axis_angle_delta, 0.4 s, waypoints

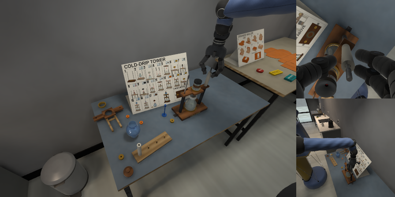R 796 -533 299, -3 -2 -100, -68 -73 3, 30, tips 0 -27 177, 15 25 178, -15 26 178. Base. Head -10 43. Camera 138 -22 773, 72 -13 -69, -18 -98 0

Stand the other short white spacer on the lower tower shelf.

position: -0.5 0.9 7.3; gripper: 3.0; thumb: 0.0 0.0 0.0; index: 0.0 0.0 0.0; middle: 0.0 0.0 0.0
base: 0.0 0.0 0.0
